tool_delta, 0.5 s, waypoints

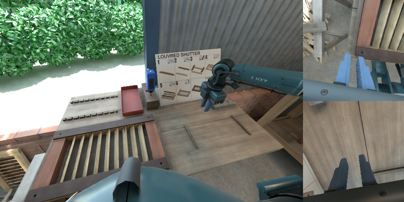R 269 403 386, 0 100 0, 23 0 -97, 22. L -415 288 86, 1 100 0, 99 -1 15, 13. Base. Head -9 43. Camera 493, 0 68 73, 100 0 0

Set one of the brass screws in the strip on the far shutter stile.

R621455527500501500500 L500500500 B500500500
